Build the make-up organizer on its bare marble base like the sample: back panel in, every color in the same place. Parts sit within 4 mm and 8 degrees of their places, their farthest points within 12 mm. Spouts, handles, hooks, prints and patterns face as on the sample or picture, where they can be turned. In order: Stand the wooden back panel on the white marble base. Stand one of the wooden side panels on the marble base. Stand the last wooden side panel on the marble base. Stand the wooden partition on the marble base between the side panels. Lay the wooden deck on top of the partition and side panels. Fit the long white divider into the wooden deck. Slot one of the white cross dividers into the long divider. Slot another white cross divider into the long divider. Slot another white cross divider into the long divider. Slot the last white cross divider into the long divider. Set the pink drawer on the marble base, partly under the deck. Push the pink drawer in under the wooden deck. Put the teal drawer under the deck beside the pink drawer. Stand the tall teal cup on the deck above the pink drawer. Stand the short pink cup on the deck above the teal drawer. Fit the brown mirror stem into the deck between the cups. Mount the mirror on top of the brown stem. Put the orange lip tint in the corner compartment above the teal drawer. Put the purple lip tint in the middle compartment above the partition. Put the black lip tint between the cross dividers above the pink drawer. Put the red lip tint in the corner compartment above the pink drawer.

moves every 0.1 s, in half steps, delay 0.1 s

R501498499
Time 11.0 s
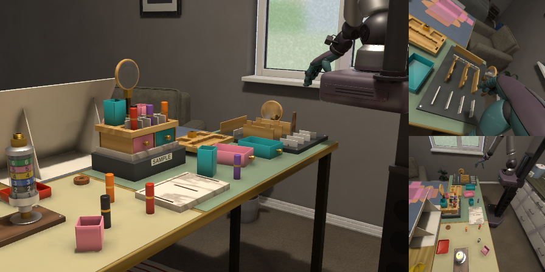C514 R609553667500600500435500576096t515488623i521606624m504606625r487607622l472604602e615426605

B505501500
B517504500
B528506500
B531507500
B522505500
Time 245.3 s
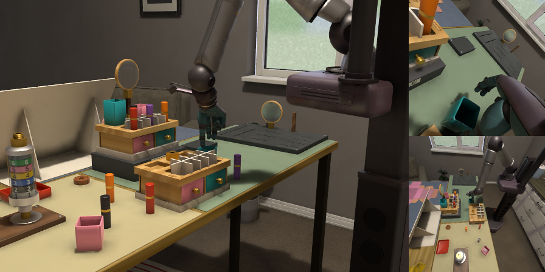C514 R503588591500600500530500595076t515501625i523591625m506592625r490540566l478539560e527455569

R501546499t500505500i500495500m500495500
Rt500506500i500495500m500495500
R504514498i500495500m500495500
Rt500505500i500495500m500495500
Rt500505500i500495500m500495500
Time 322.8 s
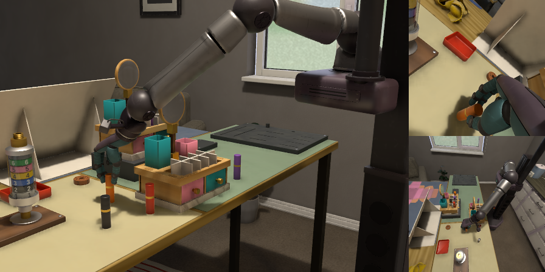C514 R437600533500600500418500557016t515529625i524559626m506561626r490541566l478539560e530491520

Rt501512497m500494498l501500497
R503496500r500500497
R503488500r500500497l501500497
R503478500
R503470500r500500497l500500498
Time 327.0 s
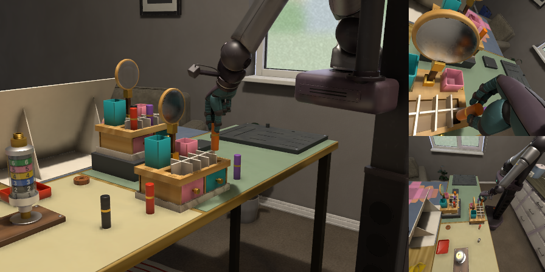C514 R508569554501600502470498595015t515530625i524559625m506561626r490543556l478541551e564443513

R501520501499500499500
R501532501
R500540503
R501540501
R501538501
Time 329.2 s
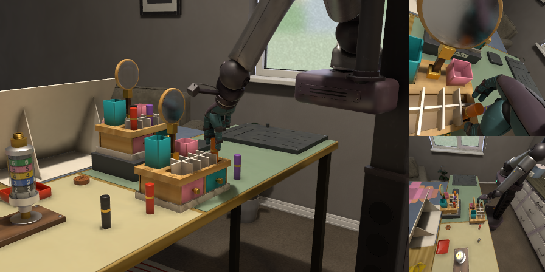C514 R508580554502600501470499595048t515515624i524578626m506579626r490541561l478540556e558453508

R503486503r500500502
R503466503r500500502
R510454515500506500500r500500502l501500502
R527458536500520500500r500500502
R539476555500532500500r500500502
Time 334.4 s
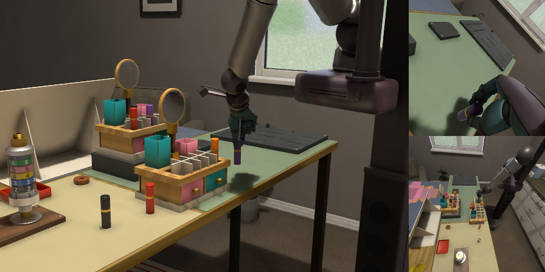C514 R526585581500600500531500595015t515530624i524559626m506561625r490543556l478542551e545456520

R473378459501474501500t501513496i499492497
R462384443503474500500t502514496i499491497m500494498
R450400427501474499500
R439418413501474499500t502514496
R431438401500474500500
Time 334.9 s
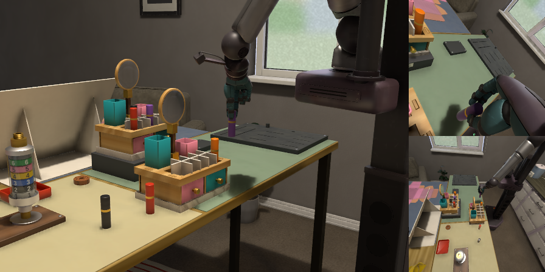C514 R520561573500600501514499599015t515530624i525559626m506561625r490543556l478542551e564436523

R425458393501474501500
R424482391501472501500
R424506391501472501500
R434534404499476501500
R447562424499480501500
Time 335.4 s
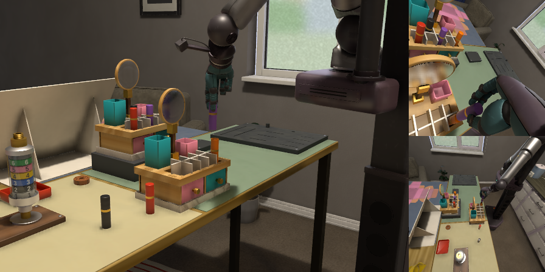C514 R503554549499600502493498600015t515530624i525559626m506561625r490543556l478542551e567438517

R465576449499486501500
R481576474
R494558489
hold
hold
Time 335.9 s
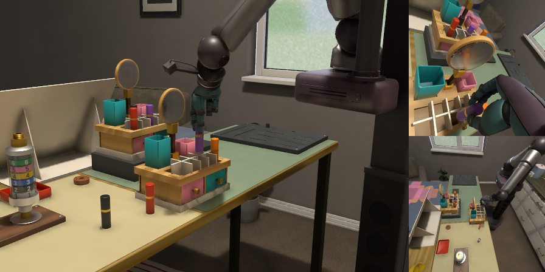C514 R497568541499600502486498599015t515530624i525559626m506561625r490543556l478542551e560448511

R501502501
hold
R501500501
R501502501
R503510500501500499500
R503520500
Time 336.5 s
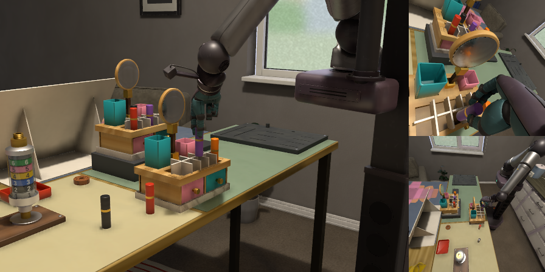C514 R497569541499600501486499599015t515530624i525559626m506561625r490543556l478542551e560448511

R501530499
R500538500
R501540501
R501538501
R503530503
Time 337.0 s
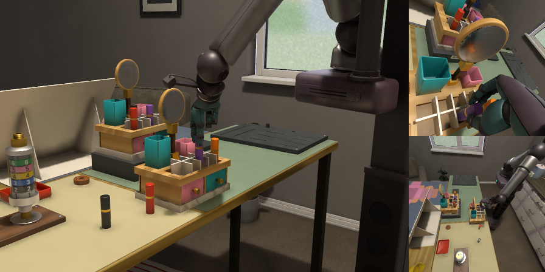C514 R497575540499600502486498599015t515530624i525559626m506561625r490543556l478542551e557453508

R501524501
R501516501
R501510501
R501506501
hold
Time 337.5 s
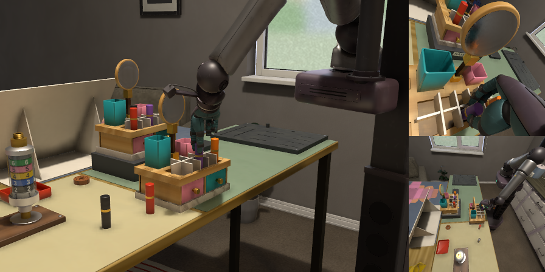C514 R497580540499600502486498599015t515530624i525559626m506561625r490543556l478542551e555457507

hold
R503500500t502510497i498494498m500495498
R503496500t501504499i499498499m500498499
R503478500t500499500i500501500m500501500
R499458499t500497500i500503500m500504500
R480440484500492500500t500495500i500505500m500505500
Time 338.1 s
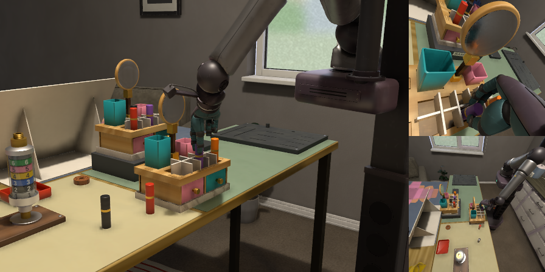C514 R497579540499600502486498599017t515529624i525560626m507562625r490543556l478542551e556456507

R460438466500482500500t500484499i500516499m500517499r500500503l500498504
R441452449500470500500t500488500i499517500m500514500r500499504l500499503
R431472442500462500500r500498507l501498506
R427488438500456500500t500499500i499505500r500499504l501499503
R425498436500454500500r500501503l500500503
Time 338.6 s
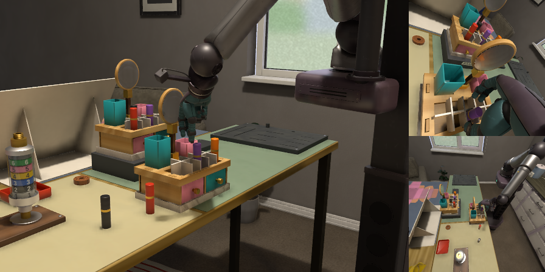C514 R487569532499600502469498595048t515515624i524578626m507578625r490541562l478540556e557452509

R424506435499452501500r500500502l500500502
R424510435499452501500r500500502
R424514438499452501500
R425516436497454500500r500499501l501500501
R425518436497454500500r500499501e459536511
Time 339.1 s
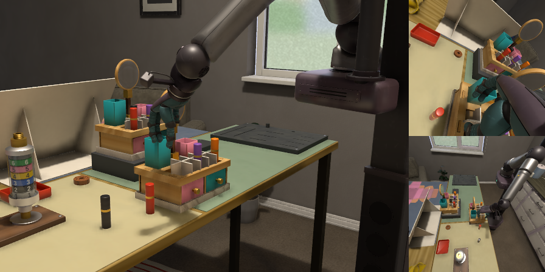C514 R473570520499600501442498582048t515516624i524579625m507578625r490541564l478539558e554457508

R425520436497454500500l500500501e457540514
R427522438500452500500r500500501e455544516
R427526438500452500500r500500501
R428530439499452501500
R430534440497454500500
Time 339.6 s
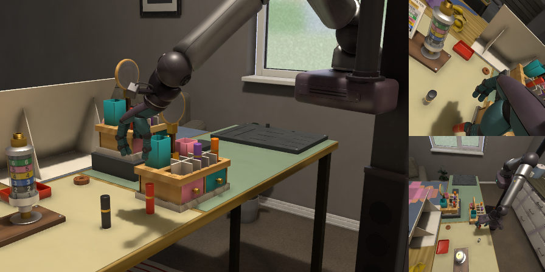C514 R456576505500600501417500555048t515516624i524579625m507578625r490540566l478539559e544467512

R433544443497460500500
R439554449499468501500
R456562462499480501500
R475558477
R490540490
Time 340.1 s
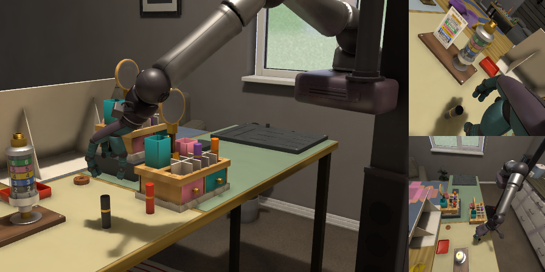C514 R443586495500600500406500534048t515516624i524579625m507578625r490540566l478539559e535481515

hold
R501506501
hold
hold
hold
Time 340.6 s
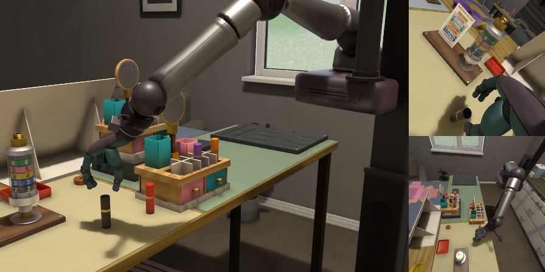C514 R442590494500600500406500534048t515516624i524579625m507578625r490540566l478539559e535484514

R504522498t500505500i500495500m500495500
R503542497
R503554497501500499500i500495500m500495500
R503548497t500504500i500495500m500495500
R504532498i500495500m500495500
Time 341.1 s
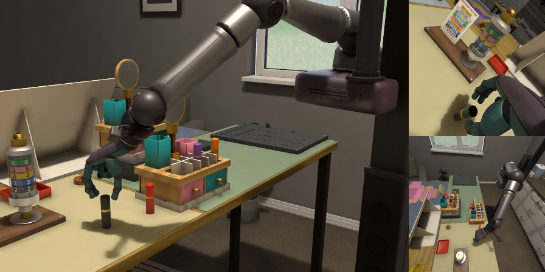C514 R442596494500600500406500533038t515520624i524573626m507573625r490540566l478539559e534488514

Rt500503500i500495500m500495500
Rt500504500i500494500m500495500
Ri500495500m500495500
R501498501t500504500i500494500m500495500
Rt500504500i500494500m500495500
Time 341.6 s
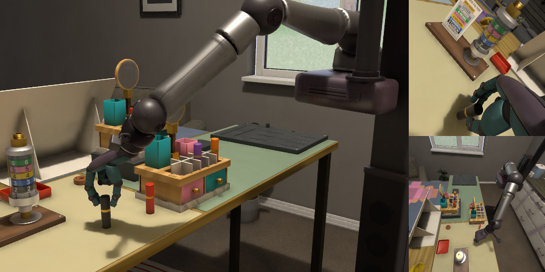C514 R442600493500600500406500534024t515526624i524564626m507564625r490540566l478539559e534492513

Rt500504500i500494500m500495500
Rt500504500i500494500m500495500
Rt499500500i500494500m500499500
Rt500505499i499498499m500498499
Rt501511497i499497498m499496498r500500497l501500498
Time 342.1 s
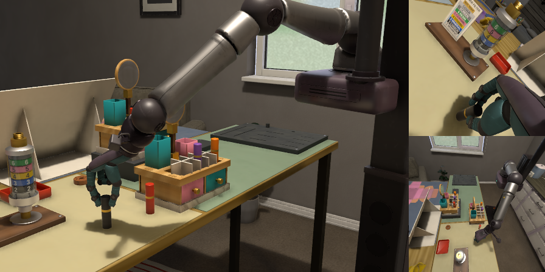C514 R442600493500600500406500534017t515527625i524558626m507560626r490540566l478539559e533492513

hold
R503490500r500500497l501501497
R503480500t501510498i499494498m500495498r500500497
R503468500r500500497l501500498
R503464500r500500497l500500498
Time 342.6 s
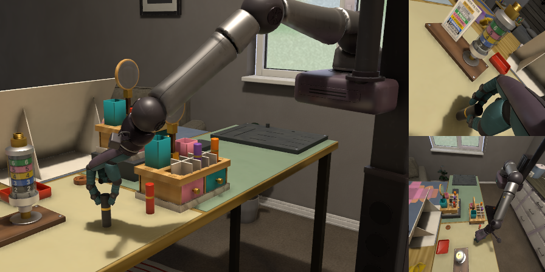C514 R442598493500600500406500534016t515529624i524559625m506560625r490540562l479540556e534491513

R503472503
Rr500501497l500500498
hold
Rr500501497l500501498
R503498500
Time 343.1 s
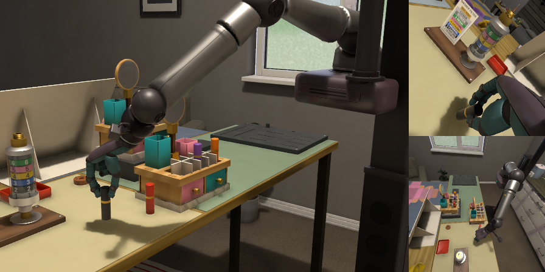C514 R442594494500600500406500534016t515529624i524559625m506560625r490541558l479540553e534487514

hold
R506486503500502500500r499501499l500501499
R512464511500508500500
R521446522500518500500
R532440533501530501500
R540444539501538501500
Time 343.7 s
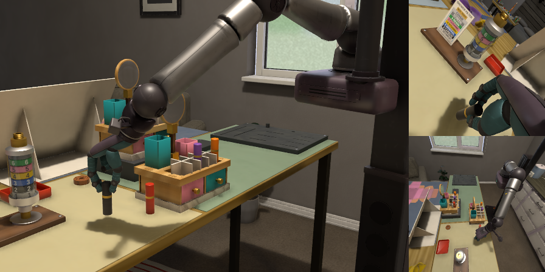C514 R443590495500600500407500537016t515529624i524559625m506560625r490542556l478542551e535483513

R544450544500544500500
R546454548500548500500t500511497m500494498r500501499
R547458549501548499500t501513496i499493498
R547462549501548499500t501514496m500493497
R547464549501548499500
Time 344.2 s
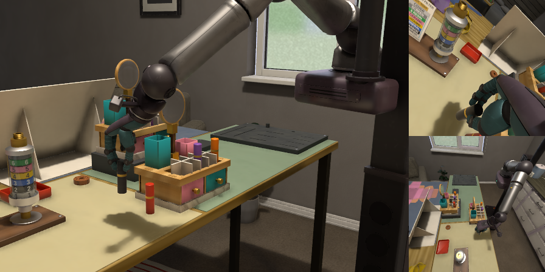C514 R452580504500600500422500563015t515529624i524559625m506560626r490543556l478542551e541473511

R547466549501548499500
R547464552501548499500
R550466552501548499500
R549466550501548499500e506474511
R550470552501548499500
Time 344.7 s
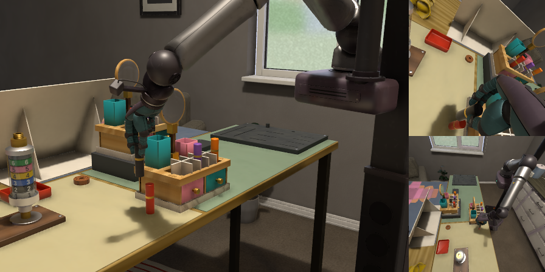C514 R462572515501600500451500587015t515529624i524558626m507560626r490543556l478542551e546465511

R549470550501548499500
R549472553500548497500
R549470553499548499500
R550474555499548499500
R552476553500548500500
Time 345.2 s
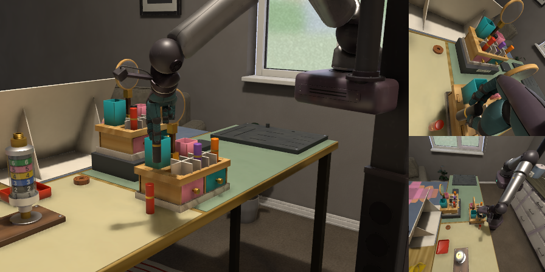C514 R472567525502600500483501599015t515529624i524558626m507560626r490543556l478542551e547459514

R556482557501546499500
R559488563501542499500
R553504557501534499500
R543524542
R526530524
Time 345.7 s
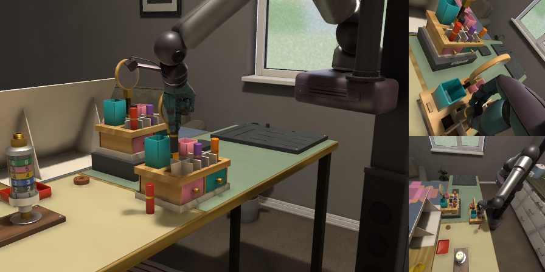C514 R481564536502600499511500599015t515529624i524558626m507560626r490543556l478542551e548455516

R513524512
hold
hold
hold
hold
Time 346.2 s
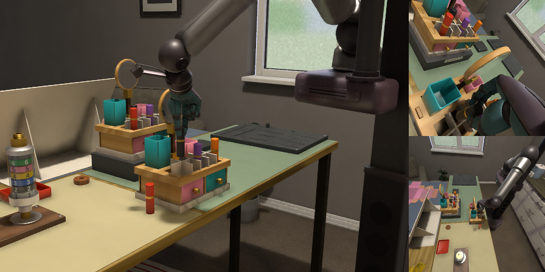C514 R484568539502600500515500599015t515529624i524558626m507560626r490543556l478542551e547457516

hold
R503500500503500500500
R503508500
R503518500
R501530501
R501538501
R501540501
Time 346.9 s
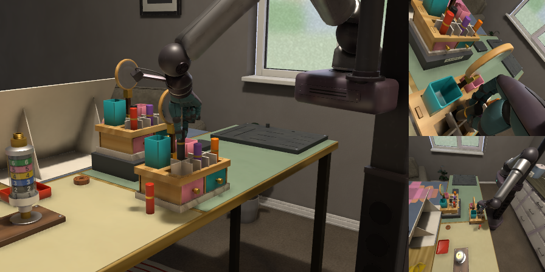C514 R485571539502600501515499599015t515529624i524558626m507560626r490543556l478542551e546459515

R504538501
R504530501
R504524501
R501516501
R500510500
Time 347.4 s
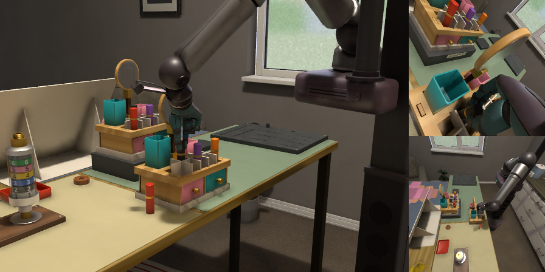C514 R485579539502600501515499599015t515529624i524558626m507560626r490543556l478542551e544464514

hold
R503502500
hold
hold
Rt502513497i498492498
Rt502510498i498494498m500494498
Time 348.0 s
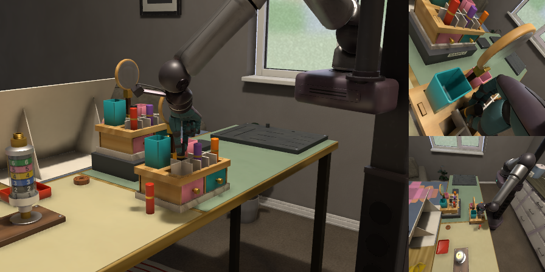C514 R485580539502600501515499599015t515529624i524558626m507560625r490543556l478542551e543464514

Rt500503499i500498499m500498499
Rt500499500i500501500m500501500
Rt500497500i500504500m500504500
Rt500496500i500505500m500505500
Rt500484499i500516499m500517499r500498504l501498503
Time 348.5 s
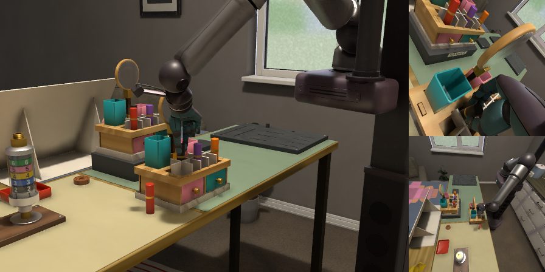C514 R485580539502600501515499599020t516527625i524561626m507562625r490543556l478542551e543464514

Rt500488500i500518500m500516500r500499504l500499503
Rt500493500i500513500m500511500r500498507l501498505
Rl500499503
Rr500500504
Rr500500502l500500502
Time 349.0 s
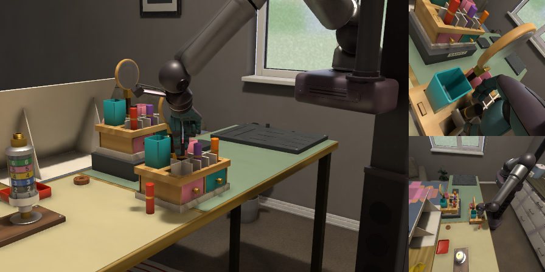C514 R485580539502600501515499599048t515515624i524578626m507578625r490540563l478540556e543465514

Rr500500502
R501496501r500500502
R501482501r500500502l501500501
R504464501l501500501
R517446502499496501500
R534436504499492504500
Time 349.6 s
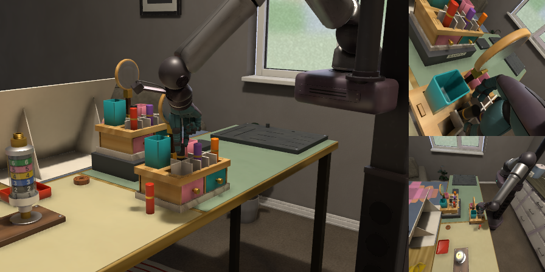C514 R485577539502600501515499599048t515515624i524578626m507578625r490541566l479539559e544463514

R554440506499490504500
R565454506499488504500
R557482506
R538508503
R519516504
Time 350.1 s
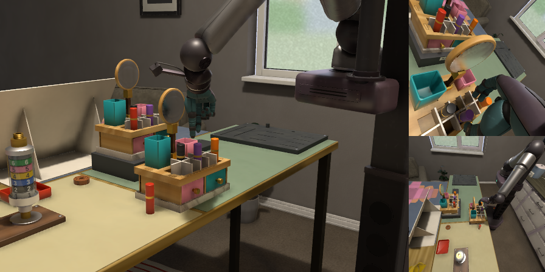C514 R495568540500600500508500600048t515515624i524578626m507578625r490541566l479540559e554451514

hold
hold
R504502501
hold
hold
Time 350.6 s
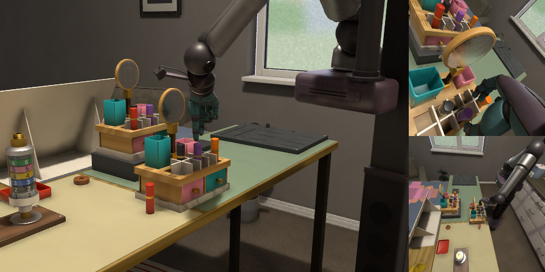C514 R496570540500600500508500600048t515515624i524578626m507578625r490541566l479540559e554451514

hold
R501520501t500505500i500495500m499495500
R501542501
R501554501t500505500i500494500m500495500
R503550500t499504500i500494500m500495500
R503532500t499504500i500494500m500495500
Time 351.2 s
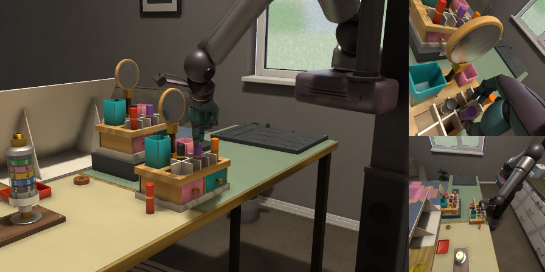C514 R496576540500600500508500600038t516520624i524572626m506573625r490541566l479540559e551456512

Rt500504500i500494500m500495500
Rt500505500i500494500m500495500
Rt500505500i500494500m500495500
R501500501t500505500i500494500m500495500
Rt500505500i500494500m500495500
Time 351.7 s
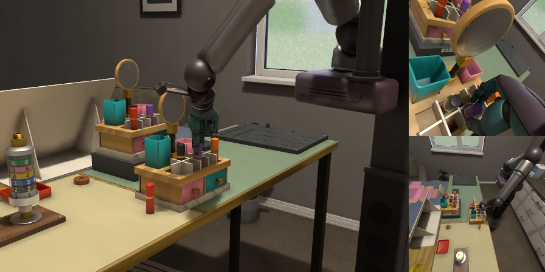C514 R496580540500600500508500600024t515526625i524564626m506566625r490541566l479540559e551457511

Rt500505500i500494500m500495500
Rt500500499i499499500m500495500
Rt500504499i499497499m500499499
Rt501510497i499495498m500498498r500500498l500500499
Rt501515497i499494498m500497498r500500497l500500497
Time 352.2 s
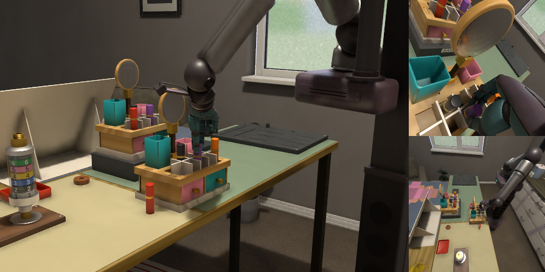C514 R496580540500600500508500600017t515528625i524559626m506561625r490541566l479540559e550458511

Rt501511497i499495498
R503492503r500500497
R503488503i499494498m500495498r500500497l501501498
R501488501l501501498
Rr500500497l501501498
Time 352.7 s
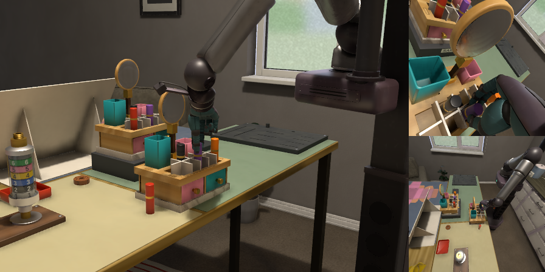C514 R496579540500600500508500600015t515530624i524559626m506561625r490540562l479540555e551457511

Rt502511497l500500498
Rr500501497l500500498
R503498500l500500498
Ri498493498r500501498l500501498
R504498501501500501500t501512497r500501498
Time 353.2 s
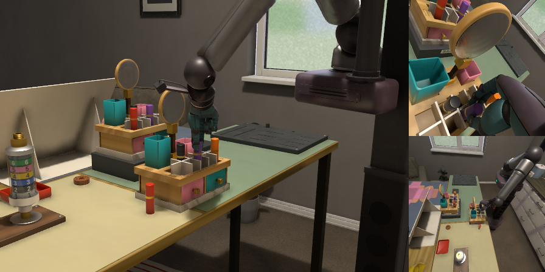C514 R496578540500600500508500600015t515530624i524559626m507561625r490541558l479541552e551457511

R509498502504500501500m499494498
R510498501r500501499
R508500500504500501500t502512497r499501499
R504502501t502513497
R504506501
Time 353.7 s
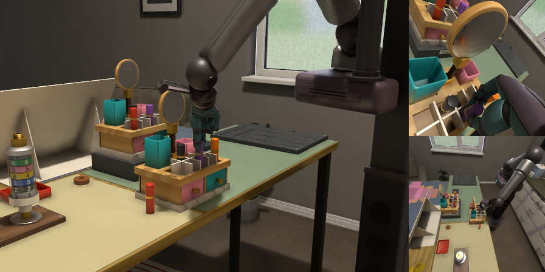C514 R497578540499600502508498600015t515530624i524559626m506561625r490542556l478541551e552457510

R501508501
R501508501
R501506501
hold
R503502500
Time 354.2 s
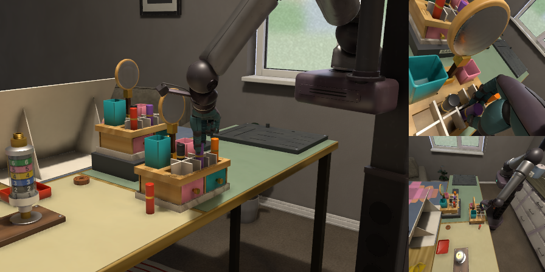C514 R497580541499600503508497600015t515530624i524559626m506561625r489543556l478542551e552458509

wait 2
Rt500506499i499496499m500497499
Rt500499500i500499500m500499500
R501500501t500498500i500502500m500502500
Rt500496500i500504500m500505500
Rt500491500i501513500m500511500r500499502l500499501
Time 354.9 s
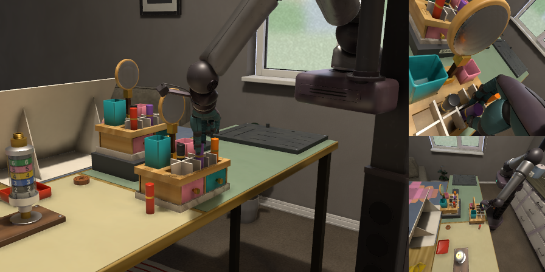C514 R497580540499600503508497600018t515528625i524560626m506562625r489543556l478542551e551458509

Rt500486500i500520499m500517500r501497503l501497503
Rt500490500i500515499m500512500r500498506l501498505
Ri499507500r500499504
Rl500500502
Ri500499500m501500500r500500502l500500502
